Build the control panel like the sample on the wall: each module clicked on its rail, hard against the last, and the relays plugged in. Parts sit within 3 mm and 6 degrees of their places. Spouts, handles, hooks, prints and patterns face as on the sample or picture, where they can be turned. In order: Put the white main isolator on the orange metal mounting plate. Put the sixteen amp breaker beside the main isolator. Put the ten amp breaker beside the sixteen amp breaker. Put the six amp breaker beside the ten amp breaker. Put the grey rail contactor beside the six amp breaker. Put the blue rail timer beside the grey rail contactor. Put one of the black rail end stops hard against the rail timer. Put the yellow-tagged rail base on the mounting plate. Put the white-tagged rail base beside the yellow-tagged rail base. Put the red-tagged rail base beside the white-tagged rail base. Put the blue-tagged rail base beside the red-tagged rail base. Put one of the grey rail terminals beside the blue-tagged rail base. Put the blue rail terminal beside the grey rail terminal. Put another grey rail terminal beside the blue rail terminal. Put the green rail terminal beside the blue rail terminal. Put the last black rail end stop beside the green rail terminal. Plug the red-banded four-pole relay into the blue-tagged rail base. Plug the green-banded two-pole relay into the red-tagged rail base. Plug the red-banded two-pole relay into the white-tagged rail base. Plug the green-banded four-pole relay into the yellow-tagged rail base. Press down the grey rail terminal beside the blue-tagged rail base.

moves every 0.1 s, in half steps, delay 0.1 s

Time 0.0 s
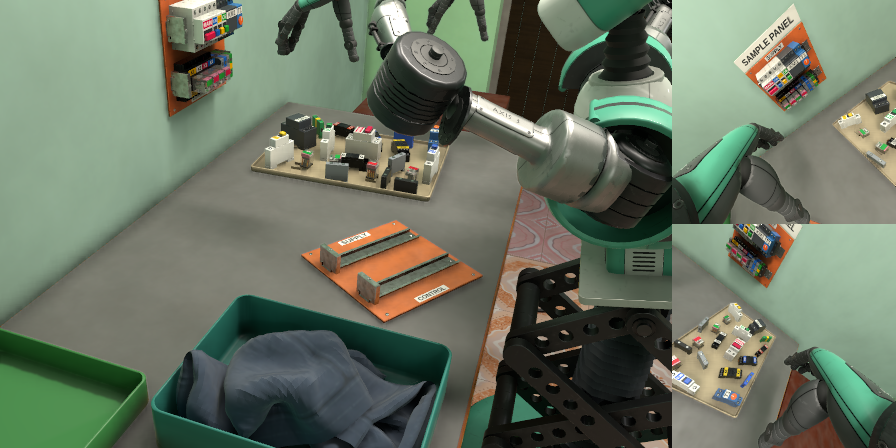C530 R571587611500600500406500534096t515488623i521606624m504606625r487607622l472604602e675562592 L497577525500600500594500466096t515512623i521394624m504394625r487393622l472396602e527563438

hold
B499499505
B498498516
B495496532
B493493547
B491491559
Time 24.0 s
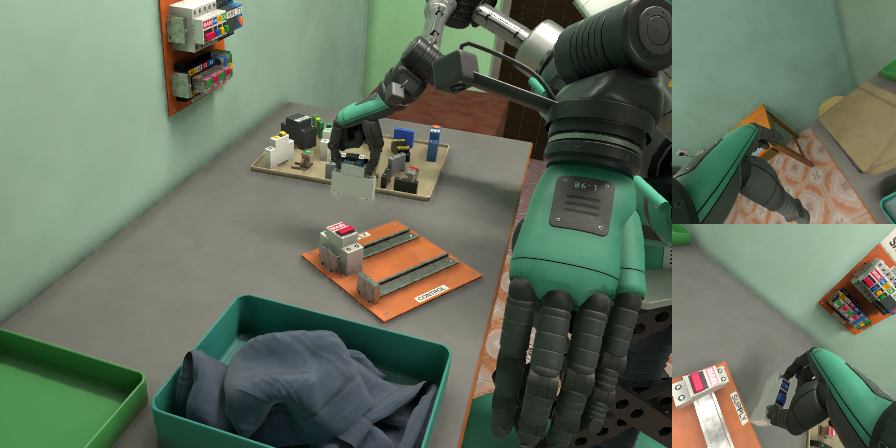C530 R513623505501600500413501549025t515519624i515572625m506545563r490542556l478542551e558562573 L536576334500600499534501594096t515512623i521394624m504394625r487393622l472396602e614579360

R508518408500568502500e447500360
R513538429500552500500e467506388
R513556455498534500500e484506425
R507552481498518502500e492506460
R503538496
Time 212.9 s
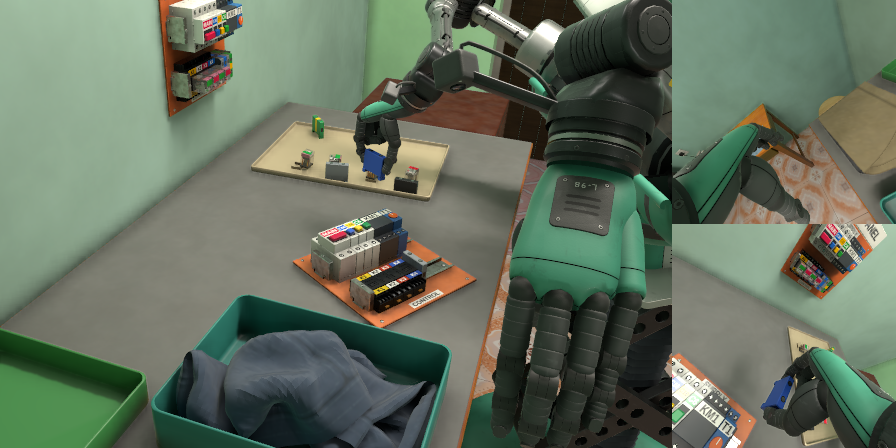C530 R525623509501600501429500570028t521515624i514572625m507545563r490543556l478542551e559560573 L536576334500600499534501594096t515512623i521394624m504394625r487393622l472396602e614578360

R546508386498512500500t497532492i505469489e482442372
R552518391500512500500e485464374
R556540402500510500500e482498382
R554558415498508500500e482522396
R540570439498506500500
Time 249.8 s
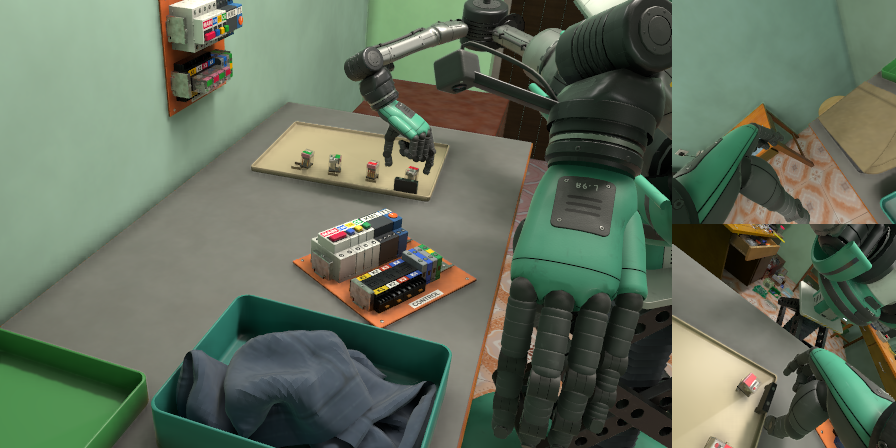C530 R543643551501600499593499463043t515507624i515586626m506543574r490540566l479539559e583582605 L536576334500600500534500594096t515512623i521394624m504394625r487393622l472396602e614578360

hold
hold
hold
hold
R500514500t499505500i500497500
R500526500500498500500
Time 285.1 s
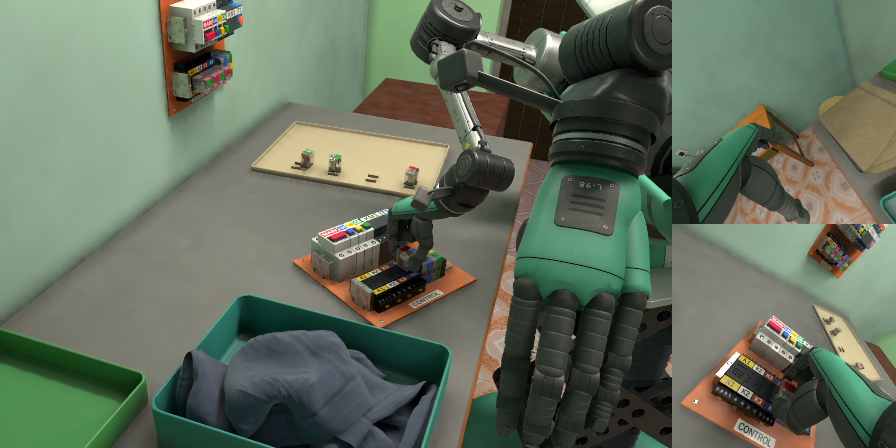C530 R534645469497600498437500577012t514527623i517563624m507545562r490543556l478542551e549569529 L537576334500600500534501594096t515512623i521394624m504394625r487393622l472396602e614578360

R500512500t502514497i501486496
R496504499t501511498i495488496
R500502502t501509498i499490497
R502498502t502507499i500492498
R502496502t501506499i500494499
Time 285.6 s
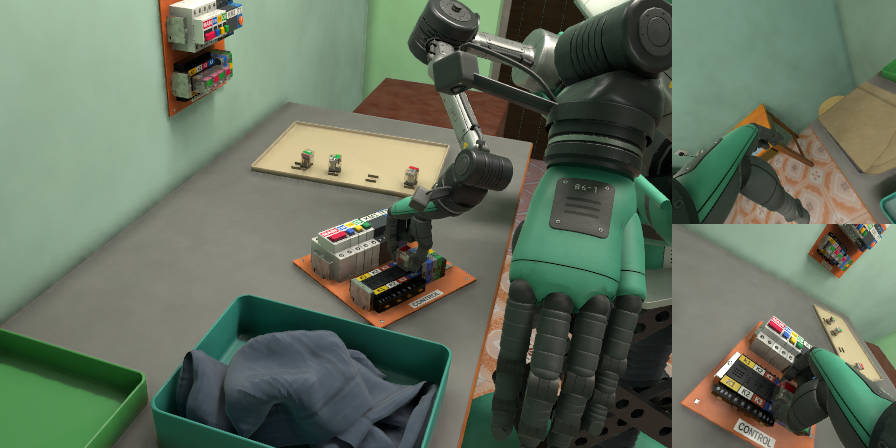C530 R534644469498600498436500577013t514526624i516563625m507545562r490543556l478542551e549569530 L536577334500600500534500594096t515512623i521394624m504394625r487393622l472396602e614578360

R502496502m500500501r500500501l500500501
R502494500t500505499i500495499m500500502
R502494500r500499502l501499502
R502494500t499505499m500500503r500499502
Rl501499502
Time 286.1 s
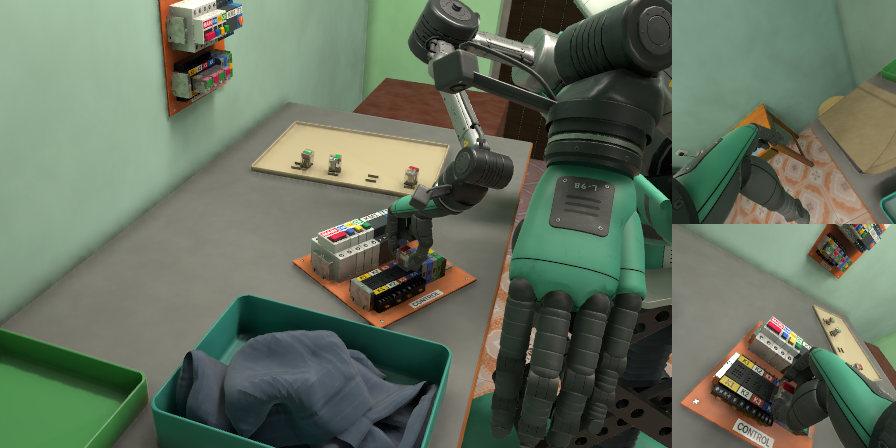C530 R534644469498600498436500577014t514525624i515564625m507545564r490542558l478541553e549569530 L536576334500600500534500594096t515512623i521394624m504394625r487393622l472396602e614578360

Rm500499502r500500501
Rt500504500i501496499r500500501
Rt500503499i501497499
Rt500501500i500499500m500501500
R500494500t500499500i499500500r500500499
R500482500i500501500e504486503
R500466502t500498500i500502500e505480509
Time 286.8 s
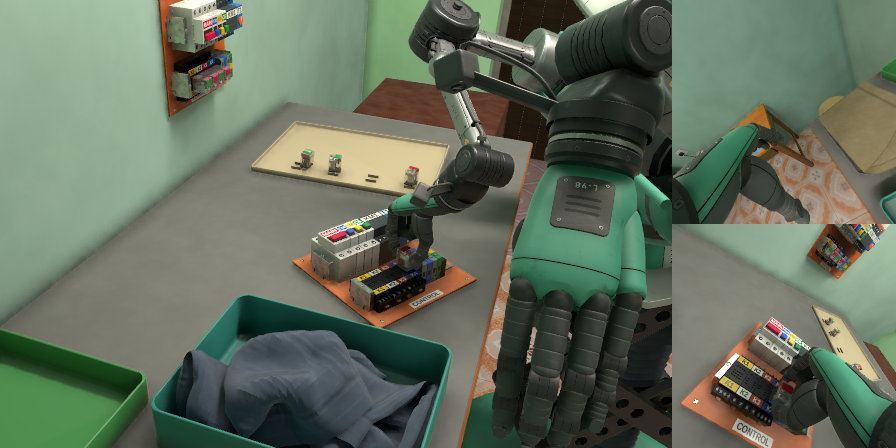C530 R534642469498600498437500577016t513524624i515565626m507545566r490542559l479541554e550567530 L536576334500600500534500594096t515512623i521394624m504394625r487393622l472396602e614578360

R496442512500494500500t500497500i500502500e508468524
R490424527500486500500t501494500i500507500m500499501r500500501
R478432563500466498500t501493500i500509500m500499503r500500502l500499502
R464454598500448498500t501496500m500499505l500499504
R455476616500438498500m499500506r500500502e534488667
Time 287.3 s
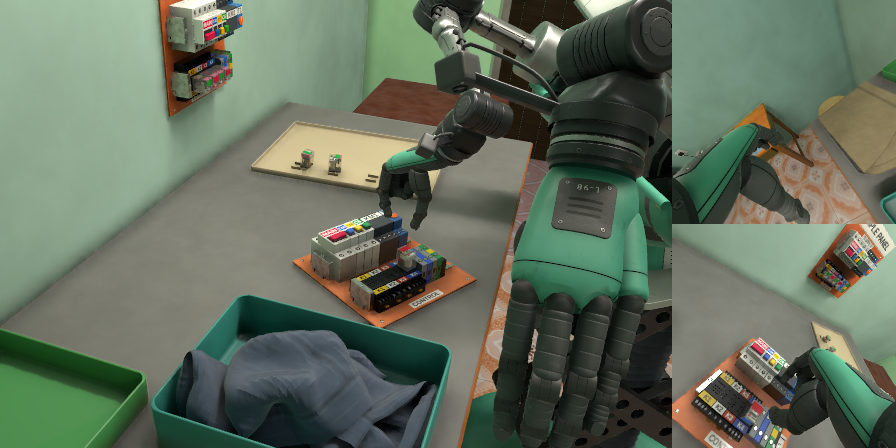C530 R529626482499600497420501560027t514517624i515574626m507544569r490542560l478540555e552559550 L536577334500600500534500594096t515512623i521394624m504394625r487393622l472396602e614578360

R452492622502434498500t501500500r500500502l501499504
R455498620502434500500m500500503l500500502
R457500621502434500500r500500502
R454498622502434498500m500500501r500500502l500500501e603560644
R452498622502434498500e607562616
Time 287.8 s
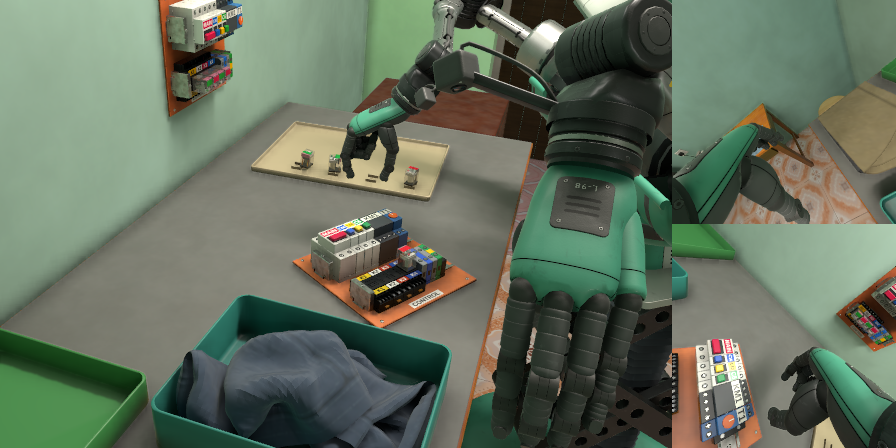C530 R517625514502600498400502502027t515517624i515576626m506544574r490542563l478539559e572569594 L536577334500600500534500594096t515512623i521394624m504394625r487393622l472396602e614578360

R453498620502434500500r500500502e600562587
R455500618502434500500r500499501e584554560
R455500616502436500500r500499501e561540536
R455500616502436500500r500499501
R455502616502436500500
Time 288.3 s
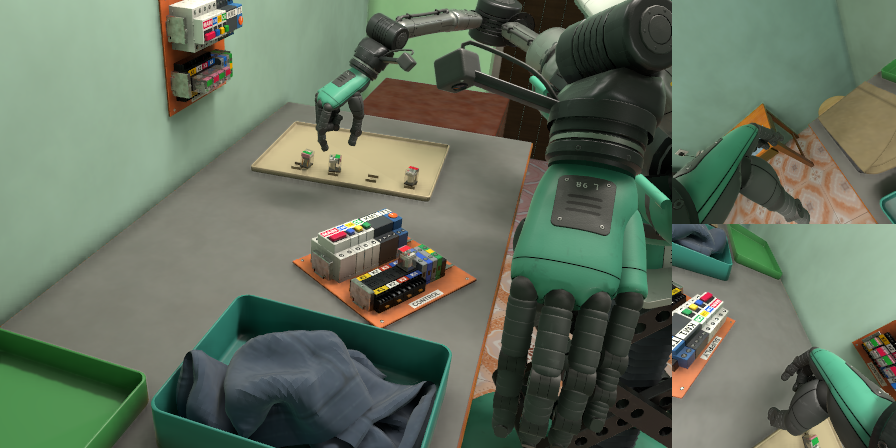C530 R504625546502600500416502445027t515517624i515576626m506544574r490541565l478539560e591581609 L536576334500600500534500594096t515512623i521394624m504394625r487393622l472396602e614578360

R455502616502434500500
R456510614502434500500
R456524613500436500500
R464548587500450502500e446502473
R478570551500468502500e461506478
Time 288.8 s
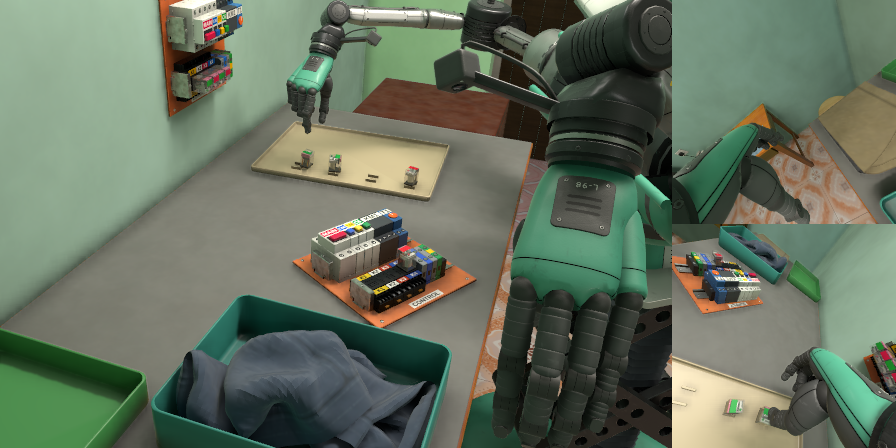C530 R493631576501600501458501409027t515517624i516576626m506544574r490540566l478539560e582582604 L536576334500600499534501594096t515512623i521394624m504394625r487393622l472396602e614578360

R490568525502484502500e478514488
R499550508
R502530502502500500500
R500510500
hold
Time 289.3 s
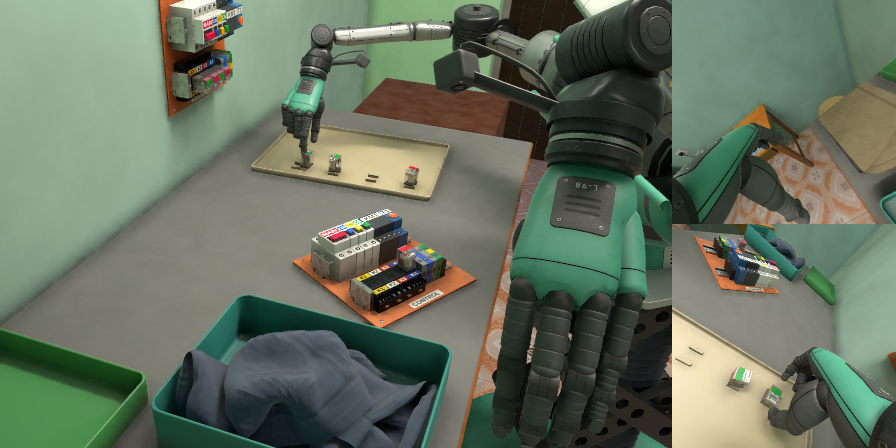C530 R492643579500600502464502407027t515517624i515576626m506544574r490540566l478539560e579585603 L536576334500600500534501594096t515512623i521394624m504394625r487393622l472396602e614578360

hold
hold
R502514500503508507500t500504500i499495500
R502530500506514513500t500505500i499494500
R502534500504510511500t500505500i500494500
R502528500t500504500i500493500
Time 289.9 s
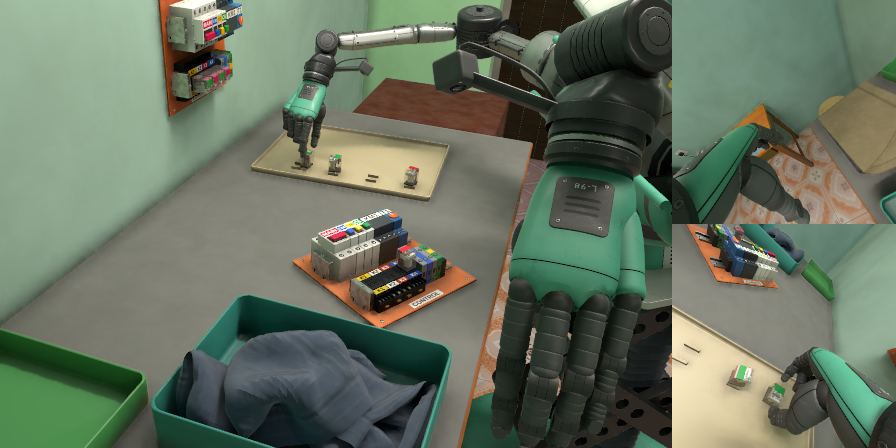C530 R492647579495600505458502409022t515521624i515571626m506544574r490540566l478539560e583586605 L536577334500600500534500594096t515512623i521394624m504394625r487393622l472396602e614578360

R500516500t500504500i500493500
Rt500504500i500493500
Rt500504500i501493499
Rt500501500i500497499
Rt500508498i501491497m500500499r500500499l501500499
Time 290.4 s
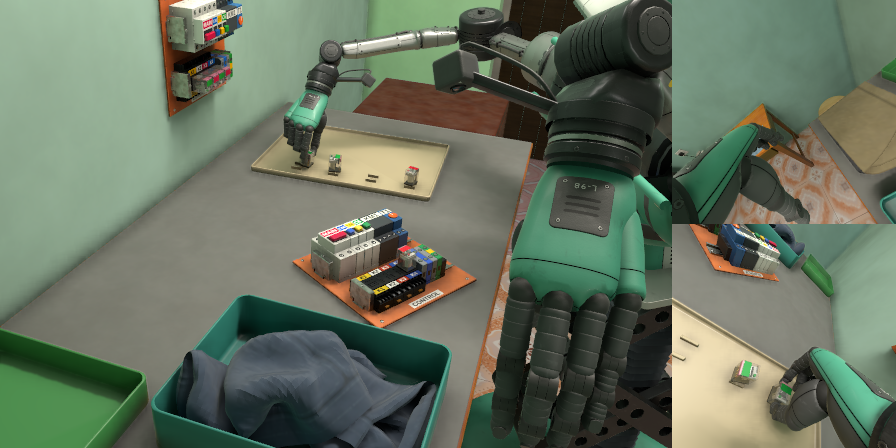C530 R492650579494600505458502409014t515524625i515564626m506544574r490540566l478539560e583587605 L536576334500600500534500594096t515512623i521394624m504394625r487393622l472396602e614578360

Rt501515496i502485495m500500497r500500497l501500497
Rt502520494i503481493
R500492500i503482494m500500497r500500497
R500484500i503481494m500500497r500500497l501500497
R500484500m500500497
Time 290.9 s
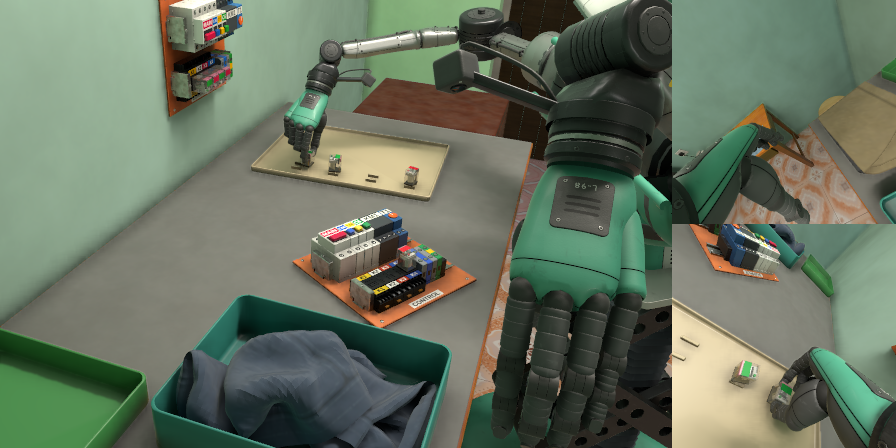C530 R492649579494600505458502409012t515526624i515563625m506544571r490540562l479539557e583587605 L536576334500600500534501594096t515512623i521394624m504394625r487393622l472396602e614578360

R502488500m500500497r500500497
Rm500500497r500500497l500500498
R500498500
Rm500500497r499501498l500501498
hold
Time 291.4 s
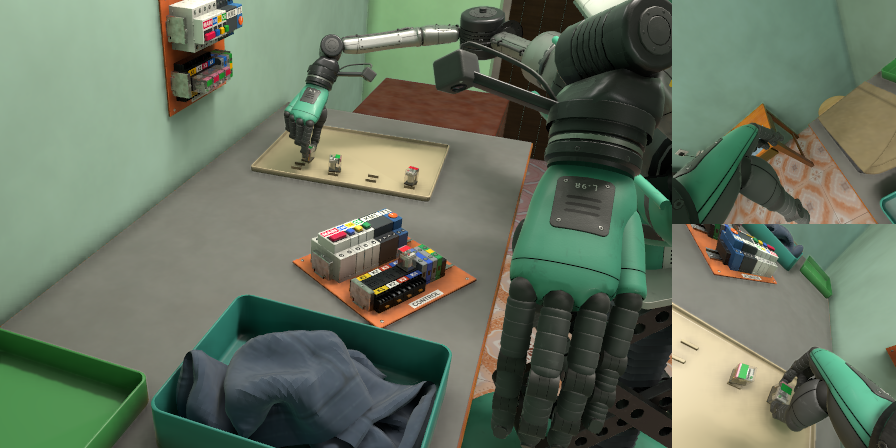C530 R492647579494600505458502409012t515526624i515563626m506544566r490540558l479539553e583586605 L536576334500600500534501594096t515512623i521394624m504394625r487393622l472396602e614578360

R500496500m500500497r499501498
R500484500r500501499l500501499
R500468500
R502444498500502500500
R506424491500506500500m500501499r500501499l500501499e511478506
